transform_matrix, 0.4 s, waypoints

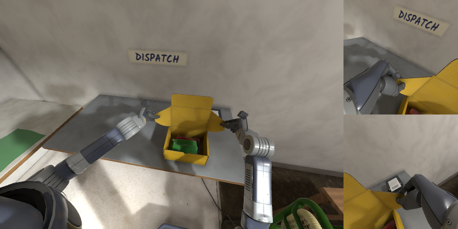R 596 -170 223, 54 59 -60, 74 -67 0, 0, tips 14 39 124, 16 52 126, 7 45 65, -10 42 57, -22 41 52. L 597 180 222, 54 -59 -60, -73 -68 0, 0, tips 14 -39 123, 16 -53 126, 7 -44 64, -10 -42 57, -21 -41 52. Base. Head 10 42. Camera 116 16 686, 73 13 -67, 17 -98 0
right matrix: 0.402 0.740 0.540 0.596 0.445 -0.673 0.591 -0.170 0.800 0.003 -0.600 0.223; gripper: 0.000; thumb: 0.014 0.039 0.124; index: 0.016 0.052 0.126; middle: 0.007 0.045 0.065; ring: -0.010 0.042 0.057; little: -0.022 0.041 0.052
left matrix: 0.408 -0.735 0.542 0.597 -0.441 -0.678 -0.588 0.180 0.800 0.001 -0.600 0.222; gripper: 0.000; thumb: 0.014 -0.039 0.123; index: 0.016 -0.053 0.126; middle: 0.007 -0.044 0.064; ring: -0.010 -0.042 0.057; little: -0.021 -0.041 0.052
base: 0.000 0.000 0.000
head: 0.175 0.735

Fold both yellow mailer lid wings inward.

right matrix: 0.402 0.705 0.585 0.587 0.403 -0.710 0.578 -0.161 0.822 0.004 -0.569 0.222; gripper: 0.001; thumb: 0.018 0.046 0.122; index: 0.018 0.044 0.123; middle: 0.007 0.044 0.065; little: -0.021 0.041 0.053
left matrix: 0.409 -0.697 0.589 0.588 -0.398 -0.717 -0.571 0.170 0.821 -0.001 -0.571 0.222; thumb: 0.018 -0.044 0.122; index: 0.017 -0.045 0.123; middle: 0.007 -0.045 0.064; ring: -0.010 -0.042 0.058; little: -0.021 -0.040 0.053
